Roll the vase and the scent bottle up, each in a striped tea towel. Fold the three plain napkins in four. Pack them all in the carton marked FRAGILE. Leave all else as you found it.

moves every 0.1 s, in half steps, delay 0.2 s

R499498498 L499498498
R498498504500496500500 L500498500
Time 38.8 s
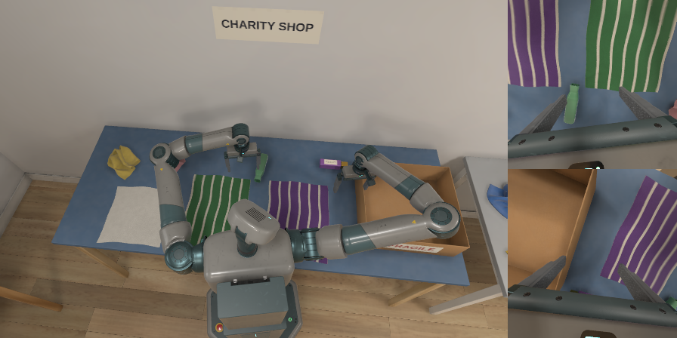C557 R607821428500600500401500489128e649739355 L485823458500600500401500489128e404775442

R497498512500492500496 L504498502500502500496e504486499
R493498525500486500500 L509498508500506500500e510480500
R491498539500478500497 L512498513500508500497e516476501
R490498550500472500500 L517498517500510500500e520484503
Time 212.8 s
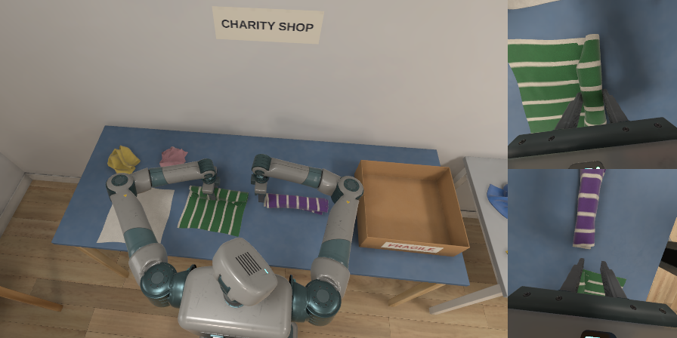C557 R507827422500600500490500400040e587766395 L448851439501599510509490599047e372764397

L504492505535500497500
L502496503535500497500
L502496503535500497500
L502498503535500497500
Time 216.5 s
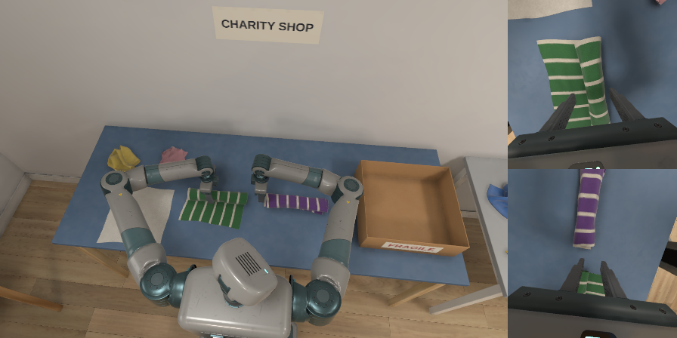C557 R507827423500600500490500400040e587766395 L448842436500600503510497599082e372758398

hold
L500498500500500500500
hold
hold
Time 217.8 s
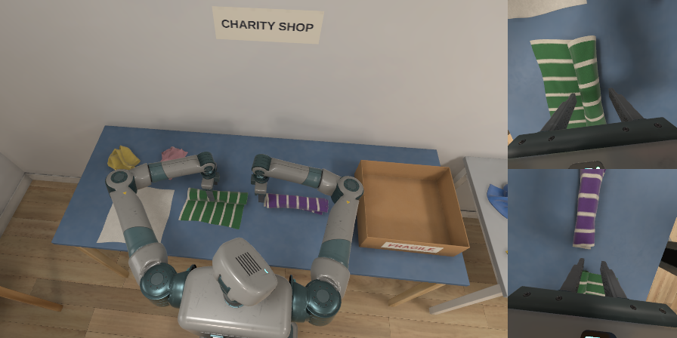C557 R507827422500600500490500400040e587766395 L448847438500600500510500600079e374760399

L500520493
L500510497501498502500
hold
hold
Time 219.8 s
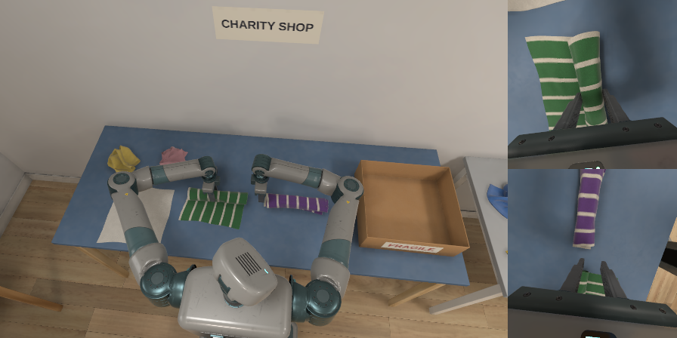C557 R507827422500600500490500400040e587766395 L448851437500600500509500600048e375763399

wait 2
L502496499507502500500
L501494502512502499500
L500494503519500499500
L501494504526500498500
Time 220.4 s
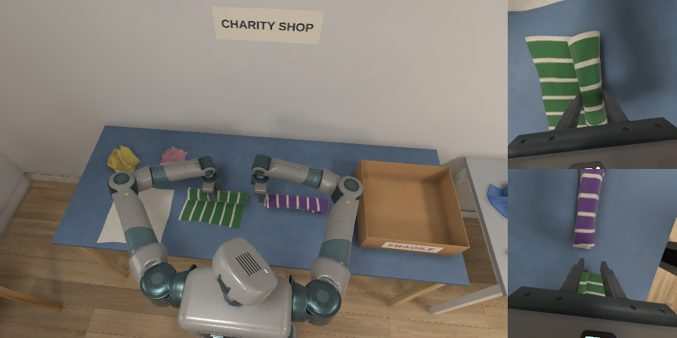C557 R507827423500600500490500400040e587766395 L448851437500600501509499600048e374763399

L502492506530500497500
L502490506535502497500
L503492508535502497500
L503494508535500497500
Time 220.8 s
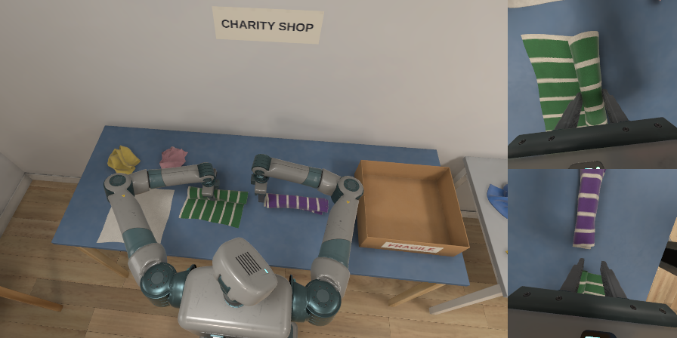C557 R507827422500600500490500400040e587766395 L448851439501598518510482598048e370764395

L503494508534500495500
L503494508535500497500e485518486
L502496506535500497500
L503496508535500497500
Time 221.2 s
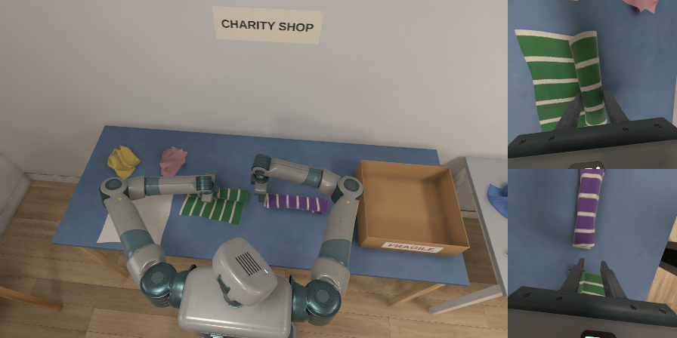C557 R507827423500600500490500400040e587766395 L448850440503592540509460591048e366767392

L502498506534500495500
L505498506532500496500
L502498503525500497500
L501498502519500499500
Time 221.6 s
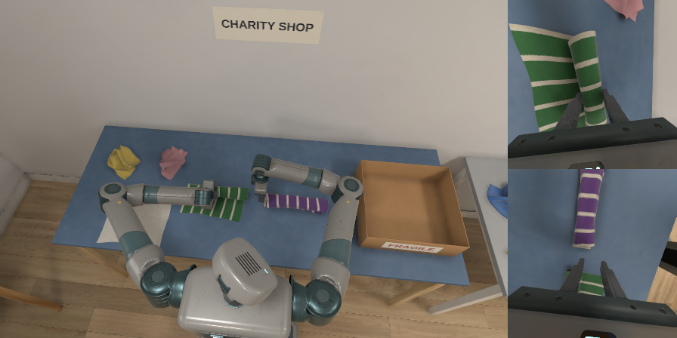C557 R507827422500600500490500400040e587766395 L448850442505581558508441581048e364773389

L501498502
hold
hold
hold
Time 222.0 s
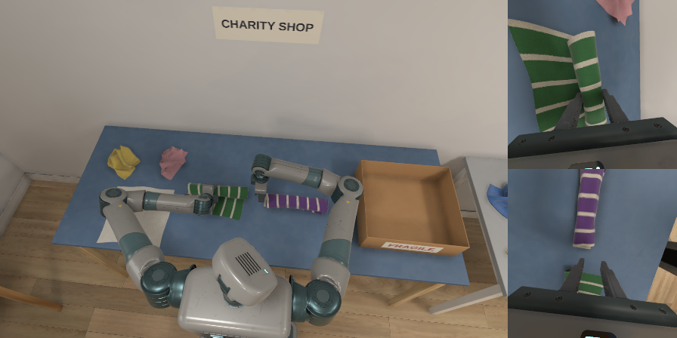C557 R507827422500600500490500400040e587766395 L448850443506574567507433574048e363776388

hold
L500498497500500500510
L501500494500500500507
L500500490493500500500
L499498486486500501508
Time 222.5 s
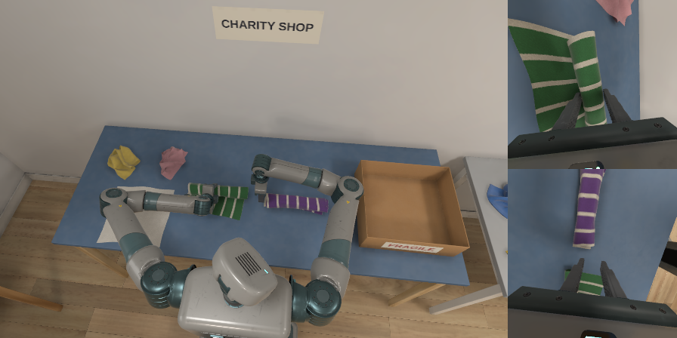C557 R507827422500600500490500400040e587766395 L448850443506574567507433574058e363776388

L499494478477500502500
L499494471470500503511
L498494464465500503500e506458515
L499494461464500505508
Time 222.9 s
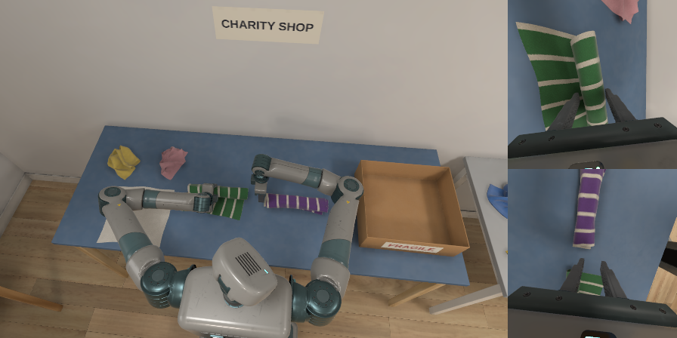C557 R507827422500600500490500400040e587766395 L448850439506582557508443582074e363772389

L497494460464500505500
L499492461465500503504
L498490464467500502500
L498490467470500503500
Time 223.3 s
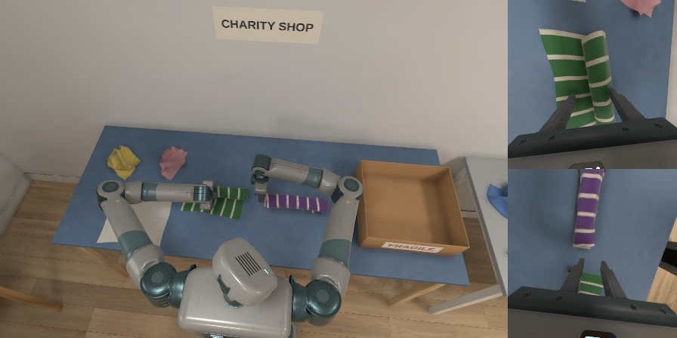C557 R507827422500600500490500400040e587766395 L447849434504592540509460591086e364767391

L499486476477500502500
L500480487484500502500
L499474496485500503500
L502470499482500503497
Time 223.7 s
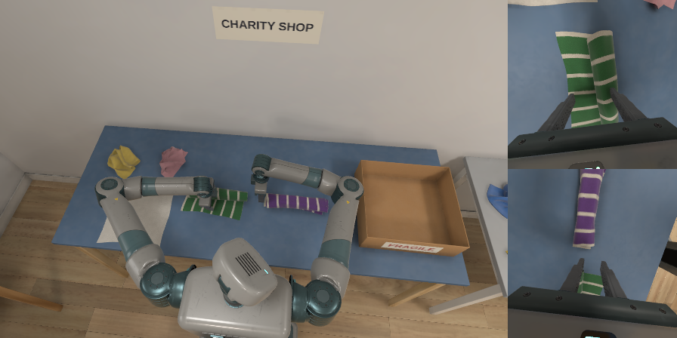C557 R507827422500600500490500400040e587766395 L447847428503597523509477597086e365762392

L503472508481500501500
L505480516480500503500
L504486529481500501500
L506490538482500503497
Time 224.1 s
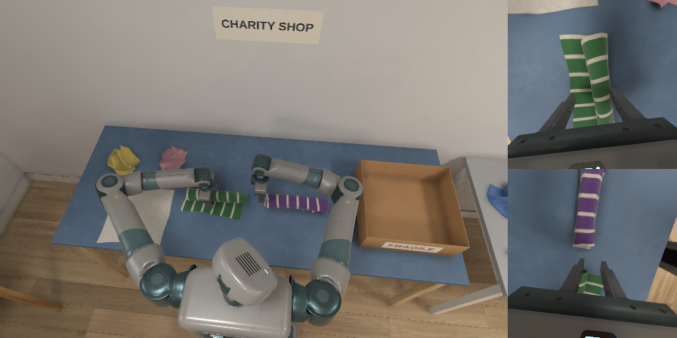C557 R507827422500600500490500400040e587766395 L447843430501599511510489599083e368758395

L506492538486500501500e534494522
L504494529491500502500e529492519
L503496518496500501500
hold
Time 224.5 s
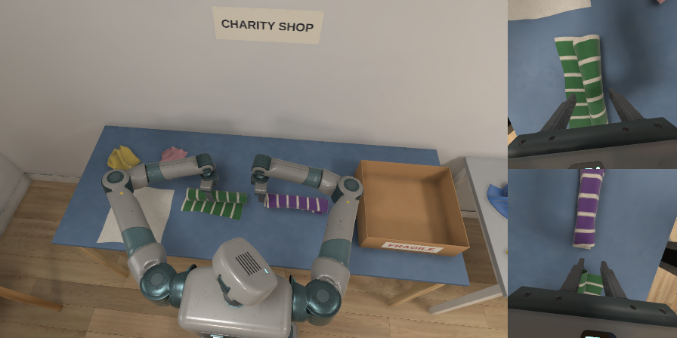C557 R507827423500600500490500400040e587766395 L448841437501600501510499600080e373757398

hold
hold
L500504497
L500512497
L501524494
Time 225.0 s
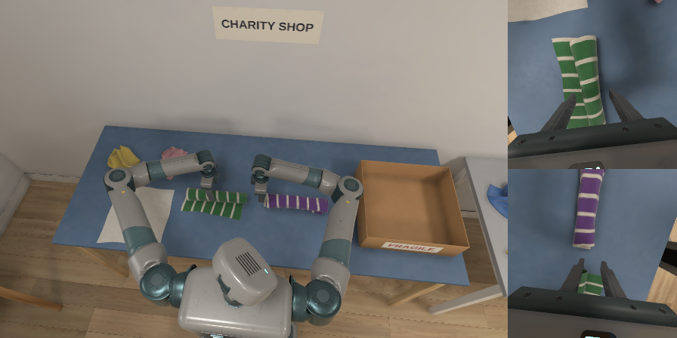C557 R507827422500600500490500400040e587766395 L448841438500600500510500600080e374757399

L501530494500500500497
L501534494
L499534496
L502528496
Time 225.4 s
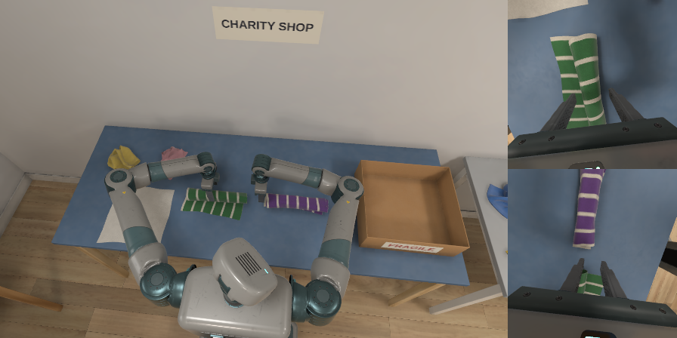C557 R507827422500600500490500400040e587766395 L448845437500600500510500600080e374759399

L501522494
hold
L500504497
hold
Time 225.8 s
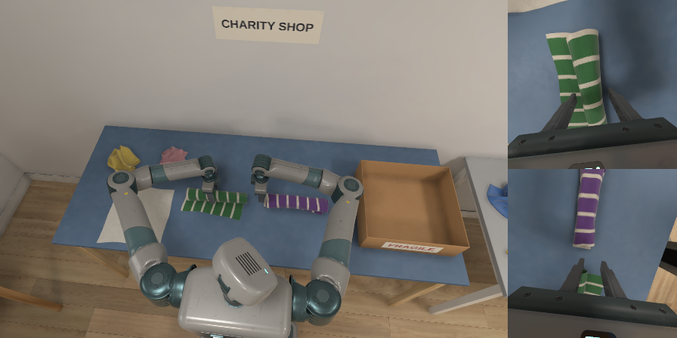C557 R507827422500600500490500400040e587766395 L448851437500600500510500600077e374762399

hold
hold
L502496499500500500495
hold
L502498499501500502495
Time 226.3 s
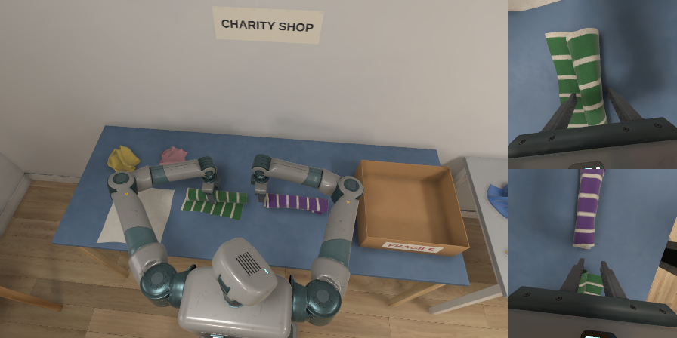C557 R507827422500600500490500400040e587766395 L448852437500600500510500600077e374762399

L500498497
L500498497500500500495
hold
L500498497500500500495
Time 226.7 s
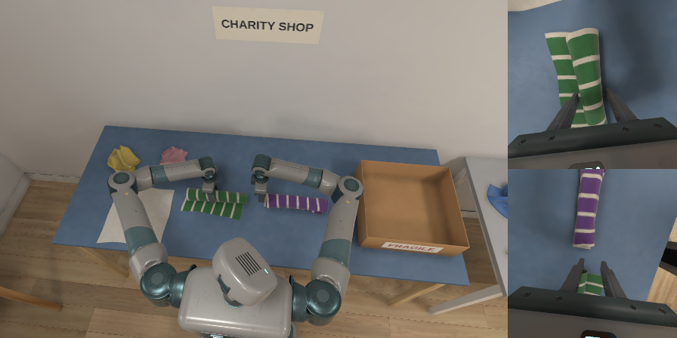C557 R507827422500600500490500400040e587766395 L448852437500600501510499599062e375762399

hold
L502498499500500500495
hold
L502498499500500500495
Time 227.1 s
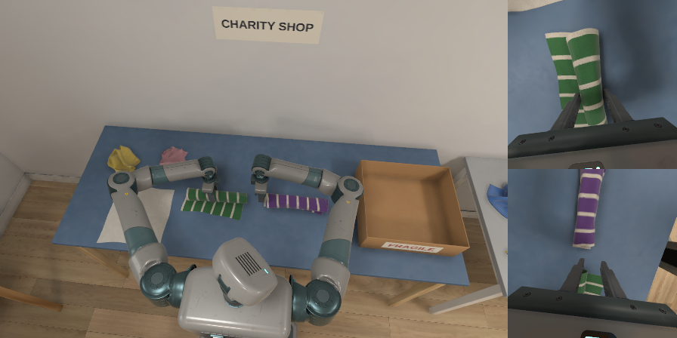C557 R507827422500600500490500400040e587766395 L448852437500600500510500600052e374762399

hold
L500498497500500500495
hold
hold
hold
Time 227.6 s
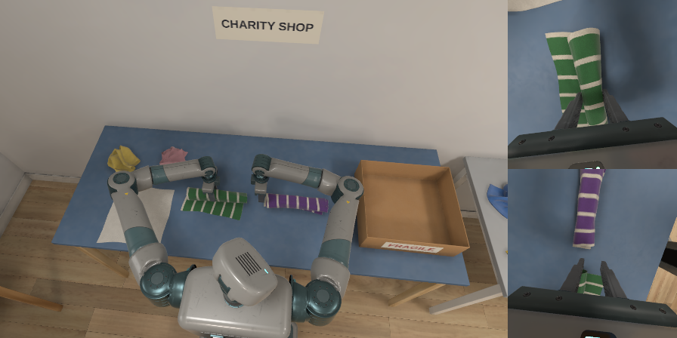C557 R507827422500600500490500400040e587766395 L448852437500600500510500600048e374762399

L502496499506500501500
L501494502512500499500
L502494503519500499500
L502492506526498498500
L502492506530500497500
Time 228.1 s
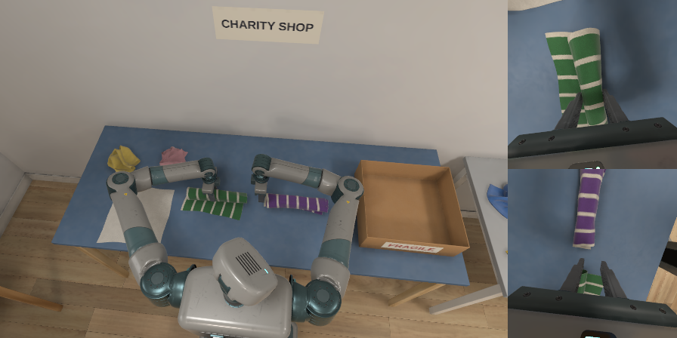C557 R507827423500600500490500400040e587766395 L448851437501600506510494599048e373762398

L500490507533500498500
L503492508535500497500e483506487
L503492508535500497500
L503494508535500497500
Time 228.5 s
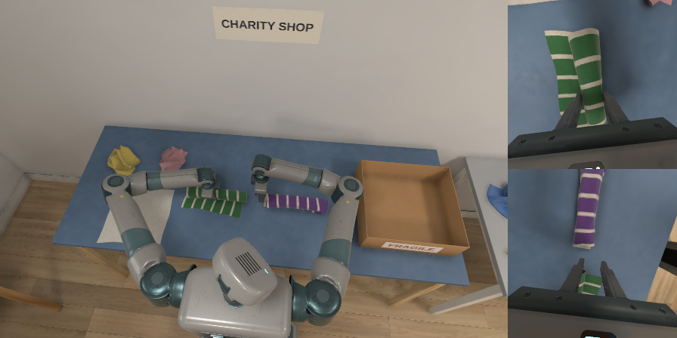C557 R507827422500600500490500400040e587766395 L448850439502596526509474596048e369763395

L503496508535500497500
L503496508536500495500
L502498506535500497500
L502498506535500497500
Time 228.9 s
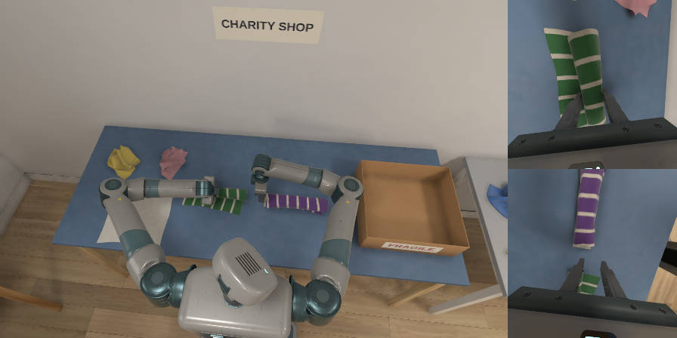C557 R507827422500600500490500400040e587766395 L448850441504588547508453588048e366767392

L504500505530500497500
L504500505525500497500
L502498503518500497500
hold
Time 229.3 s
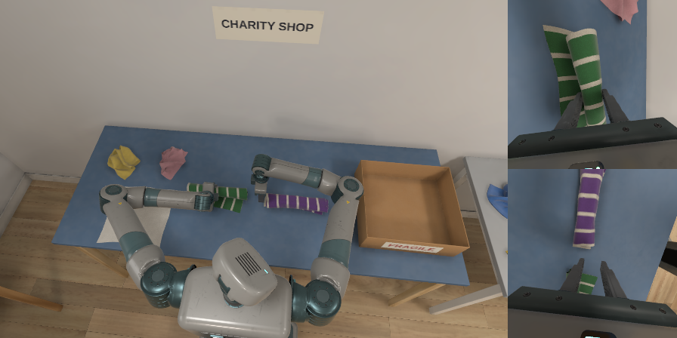C557 R507827422500600500490500400040e587766395 L448850442505578562507438578048e364772390

L502498499504500499500
hold
hold
hold
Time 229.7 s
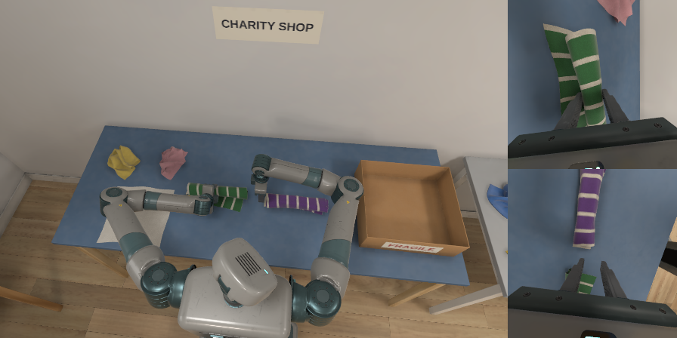C557 R507827422500600500490500400040e587766395 L448850443506574566506433574048e364775389

L500500497501502502510
L502500496500502500507
L501500492494502502500
L499496486484500502508
L499494478477500502500e504466512
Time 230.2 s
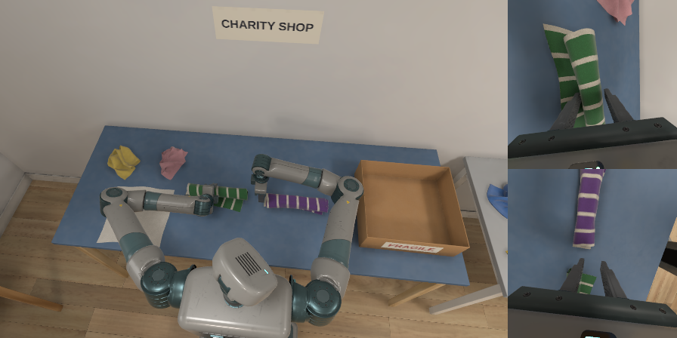C557 R507827422500600500490500400040e587766395 L448851443506574567507433574055e364775389

L499494471470500503511
L497496465465500503500
L497494462464500505508
L497492460464500505500
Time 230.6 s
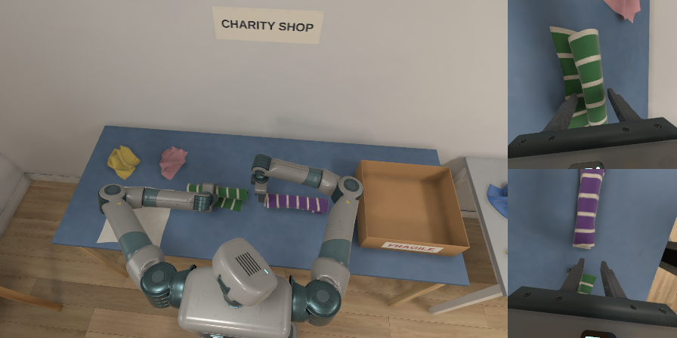C557 R507827422500600500490500400040e587766395 L448850439505584554508445583074e364769390

L499492461465500503504
L499492461468500504500
L499490466472500503500
L501486477477500502500
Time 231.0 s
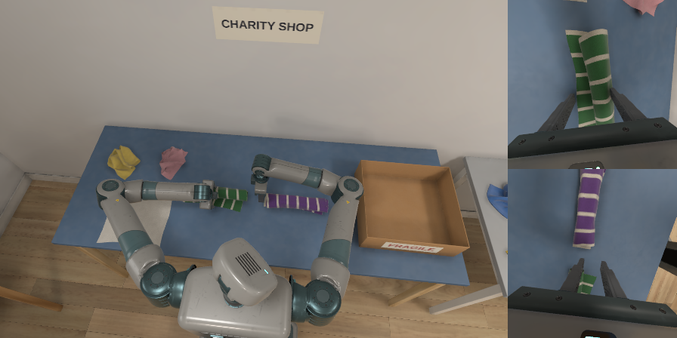C557 R507827422500600500490500400040e587766395 L447849432503594535509465593086e365763392

L500480487483500500500
L500472497484500502500
L499470498482500503497
L502474506481500504500
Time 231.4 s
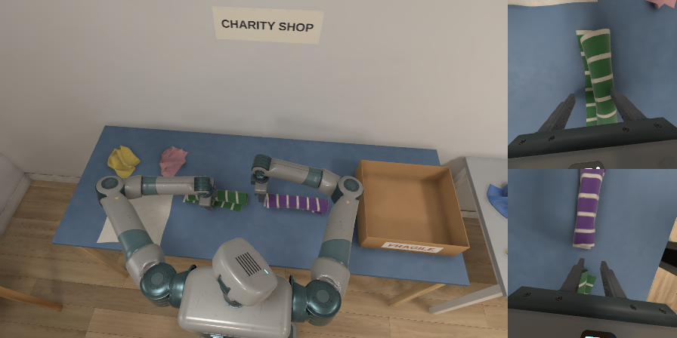C557 R507827423500600500490500400040e587766395 L447847429503598522510478597086e366760393

L505478516480500503497e524476519
L506484528481500501500
L506488535483500500500
L505492534486500501500
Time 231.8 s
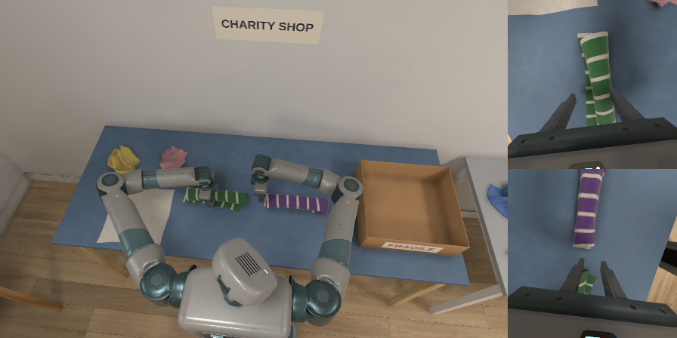C557 R507827422500600501490500400040e587766395 L447842431501600509510490599081e369756396

L503496528490500503500
L503496518
L502498506498500501500
hold
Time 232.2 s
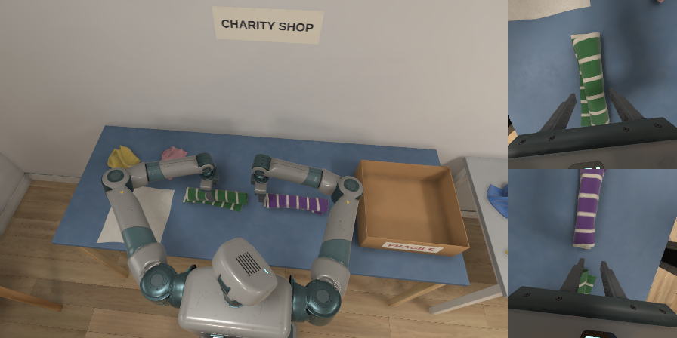C557 R507827423500600500490500400040e587766395 L448841436500600501510499599081e373756398

hold
hold
L502504499
L502512499500500500497
L502522499
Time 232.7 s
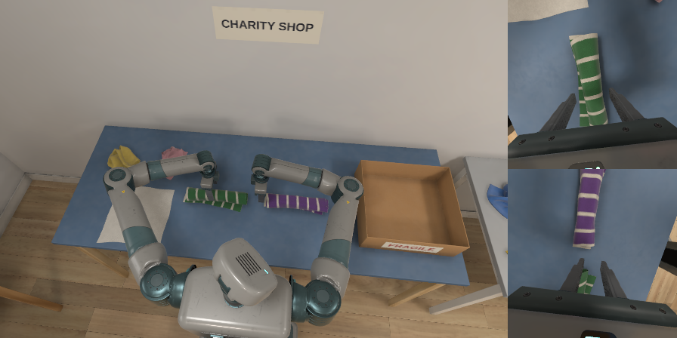C557 R507827422500600500490500400040e587766395 L448842437500600500510500599081e374756399

L500530500
L500534500
L500532497
L500528497
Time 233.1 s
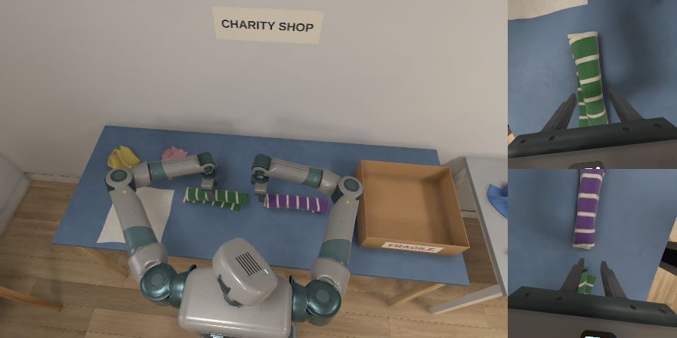C557 R507827422500600500490500400040e587766395 L448845437500600500510500599078e374758399

L500520497502498499500
L502510499
hold
hold
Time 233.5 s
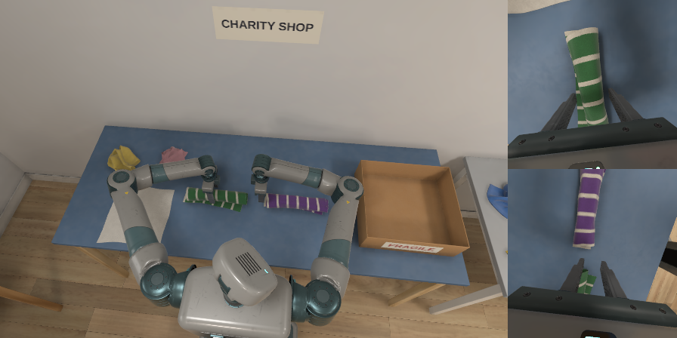C557 R507827422500600500490500400040e587766395 L448851437500600500510500600078e375761399

hold
L500498497501500502495
hold
L500498497500500500495
hold
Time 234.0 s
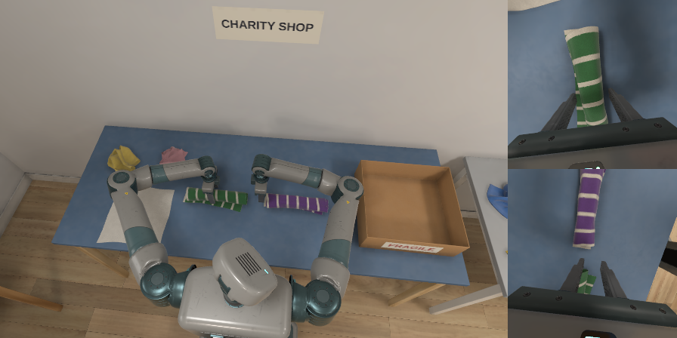C557 R507827422500600500490500400040e587766395 L448851438500600501509499600073e375761399

L502498499500500500495
hold
L502498499500500500495
hold
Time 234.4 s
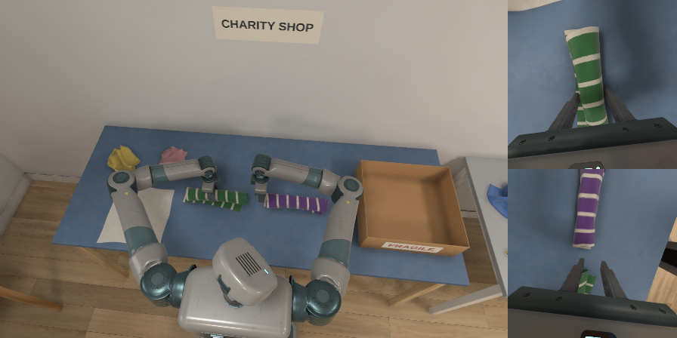C557 R507827422500600500490500400040e587766395 L448852438500600500510499600063e375762399

L500498497500500500495
hold
L500498497501500502495
hold
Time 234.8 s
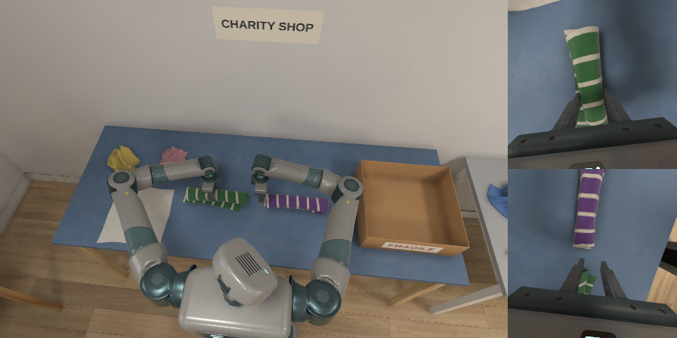C557 R507827422500600500490500400040e587766395 L448852438500600500510500600053e375762399

L502498499500500500495
hold
hold
hold
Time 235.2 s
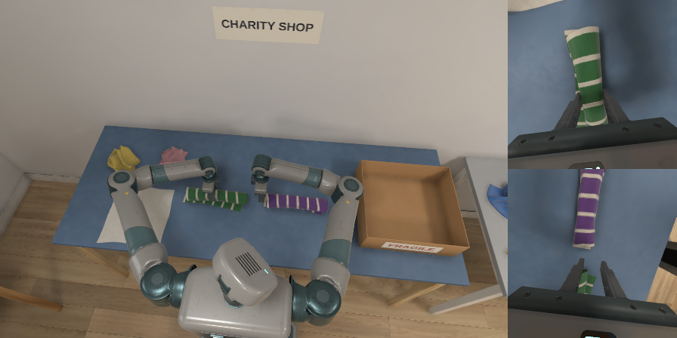C557 R507827422500600500490500400040e587766395 L448852438500600501510499600049e375761399

L502496499506500501500
L500496500512500499500
L501494502519500499500
L501492504526500498500
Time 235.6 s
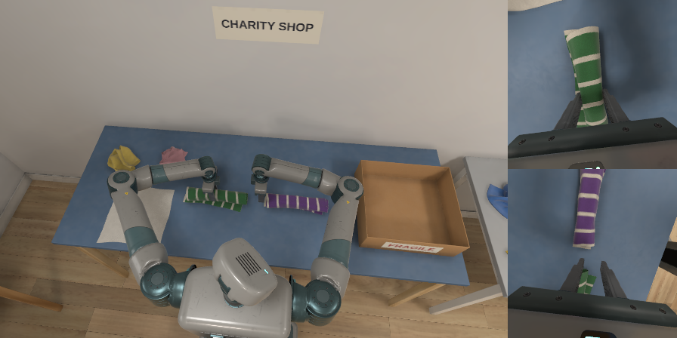C557 R507827423500600500490500400040e587766395 L448851438500600502510498600049e375762399

L502492506530500497500e482494489
L502492506532500496500e480498487
L502492506533500498500e480504487
L502492506535500497500e481518484
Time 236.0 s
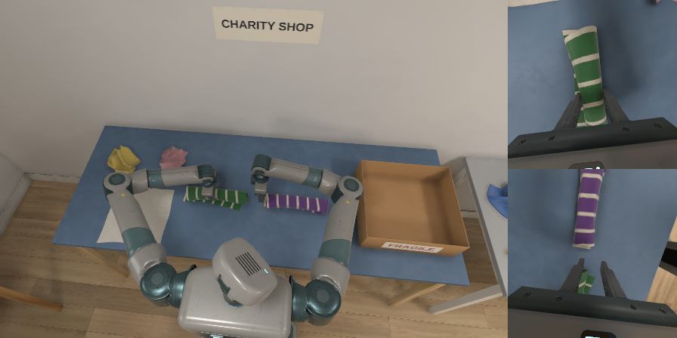C557 R507827422500600500490500400040e587766395 L448851439502598521509479597049e370761396

L502494506535500497500
L503494508535500497500
L505496506535500497500
L503496508535500497500
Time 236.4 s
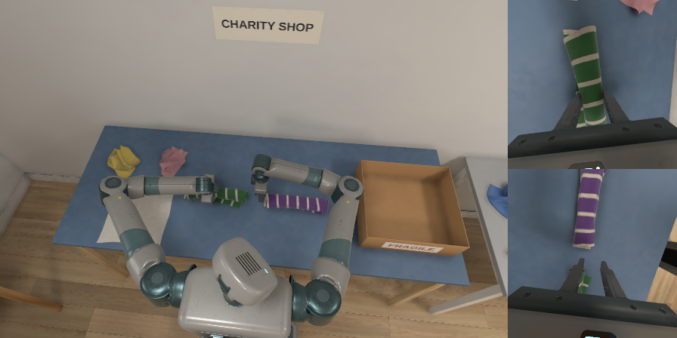C557 R507827423500600500490500400040e587766395 L448850441503592539509460591049e367763394

L504498505532502496500
L504498505530502497500
L502498503525500497500
L501500502519500499500
